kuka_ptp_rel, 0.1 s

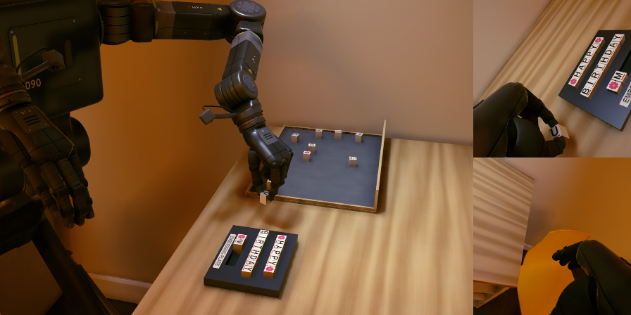R joints 81 68 -66 131 -116 86 -119, 413 -250 245, 0 0 -100, 100 0 0, 96, tips 15 -12 123, 21 106 124, 4 106 125, -13 107 122, -28 104 102. L joints 84 59 -103 118 41 -56 69, 460 216 75, 0 0 -100, -99 15 0, 5, tips 15 -32 124, 16 -59 126, 7 -45 63, -10 -42 56, -22 -41 51. Torso joints 307. Base. Camera 1027 -663 619, -54 74 -41, 81 59 0

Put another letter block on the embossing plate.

R: PTP_REL {A1 -0.17, A2 0.03, A3 -0.10, A4 0.01, A5 -0.17, A6 -0.14, A7 0.03}
L: PTP_REL {A1 -0.50, A2 -5.30, A3 0.35, A4 -1.45, A5 -1.15, A6 -5.40, A7 6.20}
L: GRIP(0.0)
SET_torso({t1 1.1})
